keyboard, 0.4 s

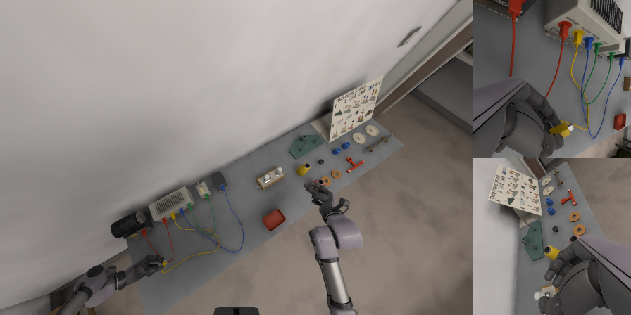R 307 653 171, -53 43 73, 80 53 28, 22, tips 15 28 124, 22 66 125, 5 65 125, -11 40 66, -27 38 59. L -330 836 -138, 100 9 -3, 6 -83 -56, 6, tips 15 -35 124, 21 -57 124, 5 -56 125, -12 -43 56, -28 -40 50. Base. Head 0 65. Camera 938, 0 91 42, 100 0 0

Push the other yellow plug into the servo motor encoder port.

R> x1 L> a52 f5 w18 k14 q22 l3 x6
